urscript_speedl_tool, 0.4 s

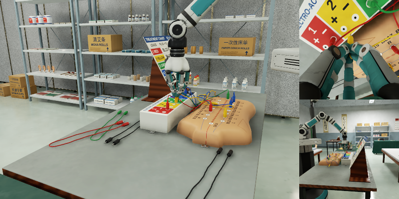R 109 246 984, 0 100 0, 82 0 -57, 4, tips 0 -9 149, 8 -1 147, 3 9 147, -8 9 149, -8 -2 151. Base. Camera 395, 0 27 96, 100 1 0

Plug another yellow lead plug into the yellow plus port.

speedl(in_tool([-0.019, -0.027, 0.010, 0.00, 0.00, 0.00]), a=5)
rq_move(255)
set_thumb([0.000, 0.000, 0.000])
set_index([0.000, 0.000, 0.000])
set_middle([0.000, 0.000, 0.000])
set_ring([0.000, 0.000, 0.000])
set_little([0.000, 0.000, 0.000])
set_base([0.000, 0.000, 0.000])
